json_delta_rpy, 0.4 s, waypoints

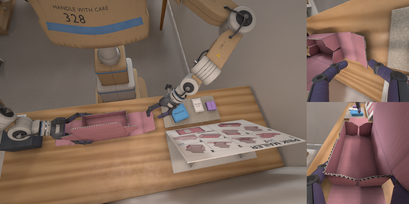R 422 -113 42, 0 85 -53, 100 0 1, 109, tips 0 -63 147, 0 63 147. L 416 193 79, 17 -53 -83, 11 85 -52, 44, tips 0 31 146, 0 -30 147. Base. Camera 618 104 754, -37 13 -92, 16 98 7

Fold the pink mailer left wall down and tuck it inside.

{"right": {"position": {"x": -0.4, "y": 0.0, "z": -1.6}, "rotation": {"roll": -0.1, "pitch": 0.2, "yaw": 0.0}, "grip": 0.74, "thumb": {"thumb_x": 0.0, "thumb_y": 8.6, "thumb_z": 1.6}, "index": {"index_x": 0.0, "index_y": -13.8, "index_z": 2.3}}, "left": {"position": {"x": -0.1, "y": -6.5, "z": -46.4}, "rotation": {"roll": 0.1, "pitch": 0.1, "yaw": 0.0}, "thumb": {"thumb_x": 0.0, "thumb_y": -0.2, "thumb_z": 0.2}, "index": {"index_x": 0.0, "index_y": -0.3, "index_z": 0.1}}, "base": {"forward": 0.5, "left": 0.1, "turn_left": 0.0}}
